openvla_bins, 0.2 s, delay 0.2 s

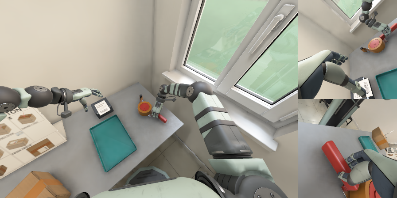R 65 118 738, 0 65 76, -52 65 -56, 16, tips 14 24 104, 20 54 105, 4 51 105, -11 48 102. L -278 17 501, 9 52 85, -52 75 -41, 81, tips 13 10 103, 17 -87 105, 4 -89 106, -11 -90 102. Base. Head -8 50. Camera 673, 0 -64 -76

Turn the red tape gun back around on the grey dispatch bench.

128 128 128 128 128 128 10 129 97 146 131 147 136 128 138 133 128 133 130 128 128 128 128 128 128 255 128 128 128 128 128 128 128 128 128 128 128 128 128 128 128 128 128
